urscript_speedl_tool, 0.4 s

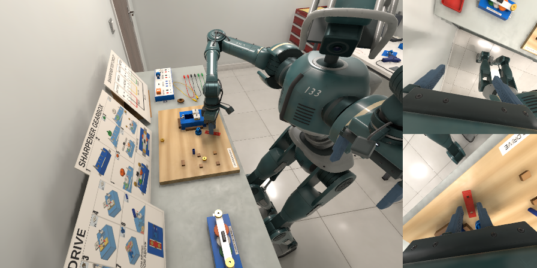R 20 658 765, 0 100 0, -27 0 -96, 32. L 300 372 266, 0 100 0, -29 0 96, 110. Base. Camera 706, -3 67 74, 100 5 0

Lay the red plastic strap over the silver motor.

speedl(in_tool([0.002, -0.002, 0.023, 0.00, 0.00, 0.02]), a=5) # right
rq_move(182) # right
speedl(in_tool([0.000, 0.000, 0.000, 0.00, 0.00, 0.00]), a=5) # left
rq_move(0) # left
set_base([0.000, 0.000, 0.000])
